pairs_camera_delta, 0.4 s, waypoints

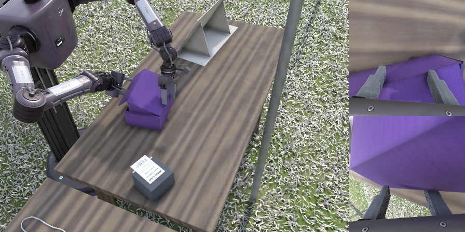R -222 -140 1596, 42 1 91, -31 94 13, 53. L -25 -78 1535, 1 91 42, -47 38 -80, 66. Base. Camera 1156, -6 -68 -73

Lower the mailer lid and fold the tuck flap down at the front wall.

R: position x=+37 y=-17 z=-35 rotation rx=-3.6 ry=+0.7 rz=-6.8 grip=-1 | L: position x=-3 y=+2 z=+2 rotation rx=+1.1 ry=+0.1 rz=+0.3 grip=-1 | base forward=+0 left=+0 turn_left=+0.0
